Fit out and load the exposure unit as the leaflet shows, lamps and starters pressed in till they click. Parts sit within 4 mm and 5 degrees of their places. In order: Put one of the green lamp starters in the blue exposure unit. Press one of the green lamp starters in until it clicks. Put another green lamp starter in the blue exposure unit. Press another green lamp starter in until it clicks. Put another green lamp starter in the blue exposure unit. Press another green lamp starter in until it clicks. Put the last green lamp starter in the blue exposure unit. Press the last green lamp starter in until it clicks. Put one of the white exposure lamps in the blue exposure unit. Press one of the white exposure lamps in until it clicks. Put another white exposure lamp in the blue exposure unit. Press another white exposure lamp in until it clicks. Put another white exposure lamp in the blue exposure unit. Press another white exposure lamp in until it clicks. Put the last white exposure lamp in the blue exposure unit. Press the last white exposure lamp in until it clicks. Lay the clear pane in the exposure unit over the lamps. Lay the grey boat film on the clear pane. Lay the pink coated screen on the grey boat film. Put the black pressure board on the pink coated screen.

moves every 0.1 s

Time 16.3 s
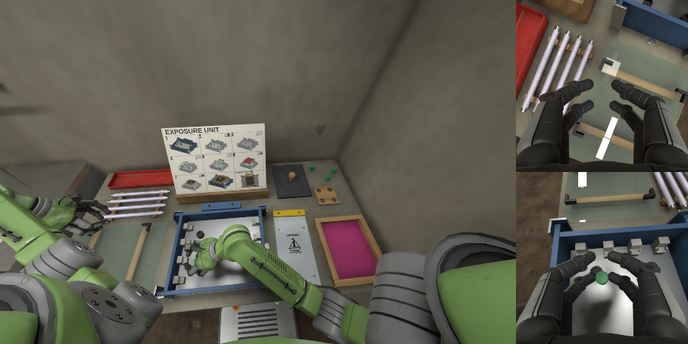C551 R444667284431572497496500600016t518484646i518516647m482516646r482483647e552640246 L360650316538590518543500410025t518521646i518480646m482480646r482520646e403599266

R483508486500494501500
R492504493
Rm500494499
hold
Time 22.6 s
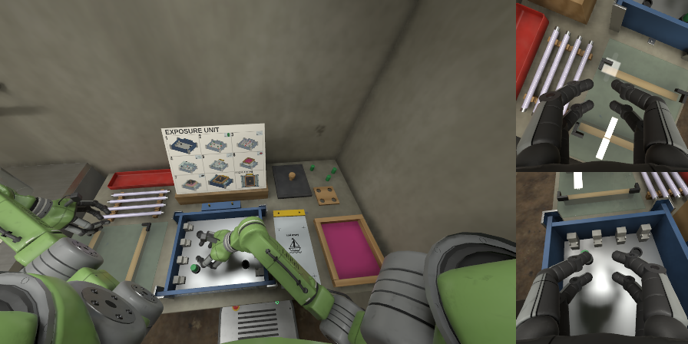C551 R457663293430572502504501600031t518476647i518523647m482524647r482476647e556639242 L360650315539590518543500410025t518521646i518480646m482480646r482520646e403599266

R541492537500511500500
R541492537501511500500
R541492537501511499500m500499500
R541492536500511499500r500501500
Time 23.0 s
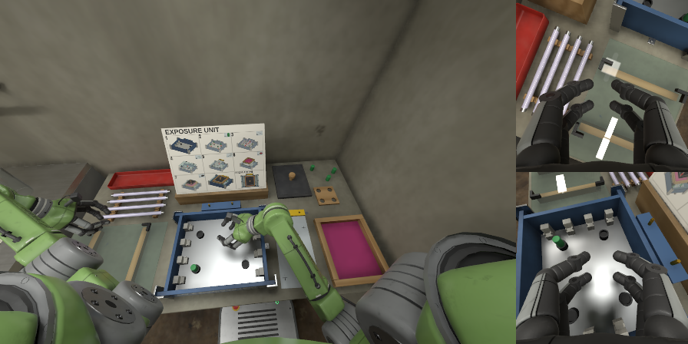C551 R475660309431572512519501598032t518476647i518524647m482525647r482475647e556637238 L360650315539590518543500410025t518521646i518480646m482480646r482520646e403599266

R541492537500511499500t500501500i500499500
R542493537501510500500m500499500e491501508
R542493537501510500500e492502511
R542494537500511499500e493500514
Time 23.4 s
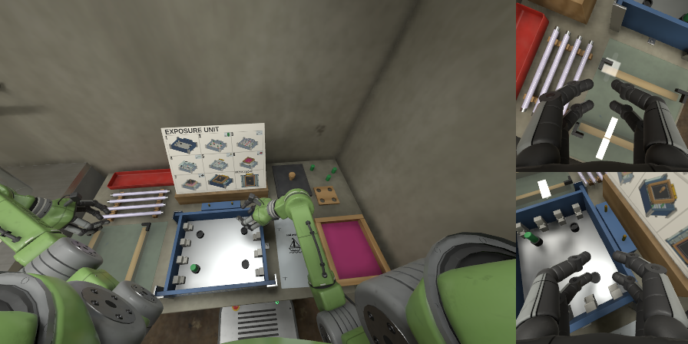C551 R492656325434571522533501594031t518477647i518523647m482524647r482476647e552637241 L360649315539590518543500410025t518521646i518480646m482480646r482520646e403599266

R541494537500511499500e494499517
R541497537500511499500e496500519
R541499538501511499500e498500520
R542502538501511500500e500500521
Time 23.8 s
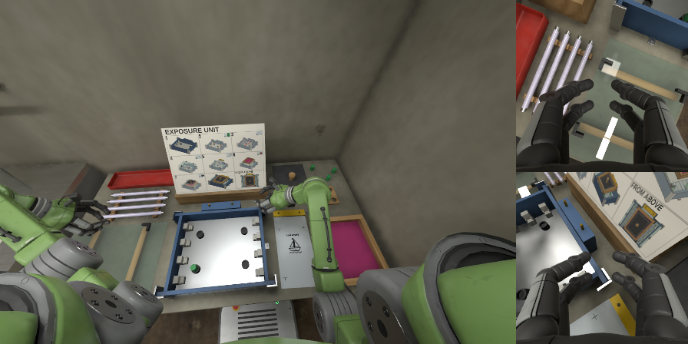C551 R509656341438572532547501588031t518477647i518523647m482523647r482476647e551637249 L360650315538590518543500410025t518521646i518480646m482480646r482520646e403599266

R542505537500511500500e502500522
R541507537500511499500e504501523
R541507537501511499500e506500524
R541508537501511499500
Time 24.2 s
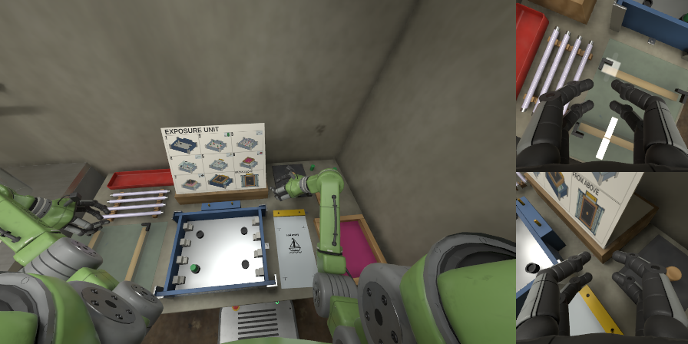C551 R526658357444572541560501580031t518477647i518523647m482523647r482476647e552636259 L360649315539590518543500410025t518521646i518480646m482480646r482520646e403598266

R541509537500511499500
R541508537500511500500
R541508537501512500500
R541508538501512499500
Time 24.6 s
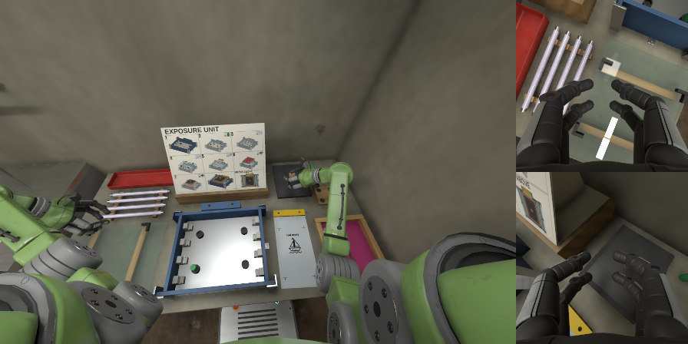C551 R544661373451572549572501570031t518477647i518523647m482523647r482476647e557635270 L360649315538590518543500410025t518521646i518480646m482480646r482520646e403598266

R541509537500511499500
R541509537500511499500
R541508537501511499500
R540508537501511499500
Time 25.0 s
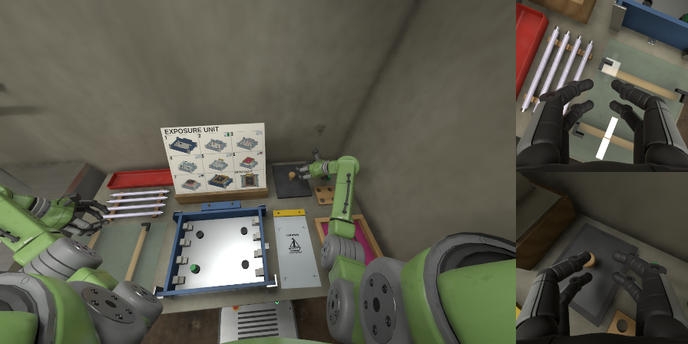C551 R561665389459572556581501558031t518477647i518523647m482523647r482476647e563631282 L360649315538590518543500410025t518521646i518480646m482480646r482520646e403598266

R540509537501511500500
R538511535501511500500
R534513531501510499500
R525511522500507499500
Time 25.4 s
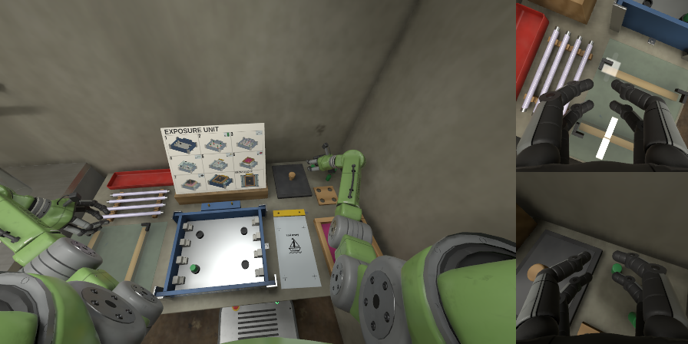C551 R576670404467572561589501546031t518477647i518523647m482523647r482476647e569625293 L360649315538590518543500410025t518521646i518480646m482480646r482520646e403598266

R516507514500505499500
R507503506
R502501501
hold
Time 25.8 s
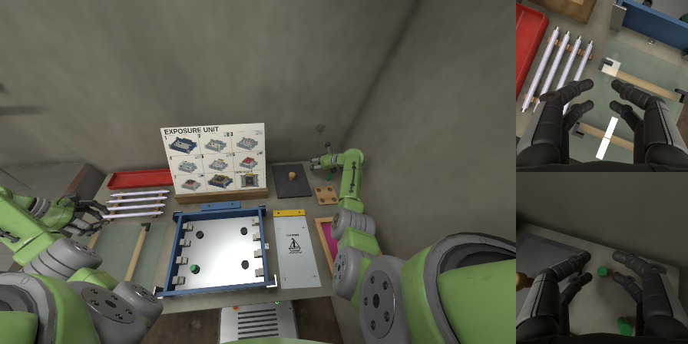C551 R581672408470572563591501542031t518477647i518523647m482523647r482476647e571623297 L360649315538590518543500410025t518521646i518480646m482480646r482520646e403598265

hold
hold
R500501500
R500504501
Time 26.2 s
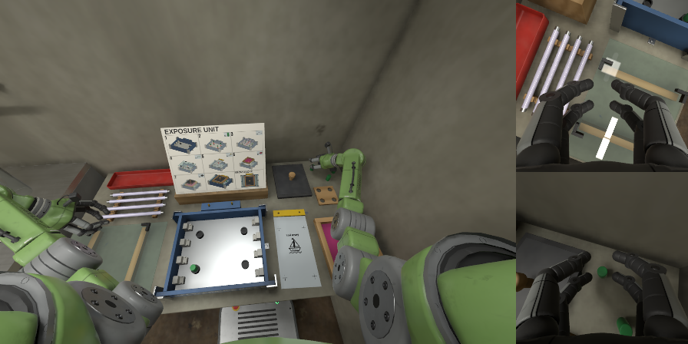C551 R581673408471572563591501542031t518477647i518523647m482523647r482476647e571623297 L360649315538590518543500410025t518521646i518480646m482480646r482520646e403598266

R499508503
R498511505
R498513504
R498512505t500503500i500497500m500497500r500503500
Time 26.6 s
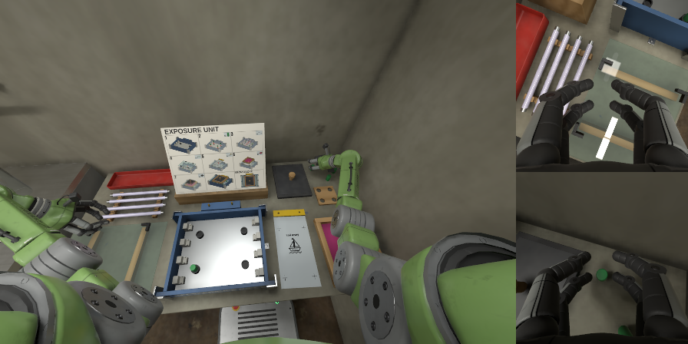C551 R580677410471572563591501542031t518477647i518523647m482523647r482476647e571622299 L360649315538590518543500410025t518521646i518480646m482480646r482520646e403598266

R498510503t500505500i500495500m500495500r500505500
R499506501t500505500i500495500m500495500r500505500
R500502500t500505500i500495500m500495500r500505500
Rt500503499i500496499m500496499r500504499
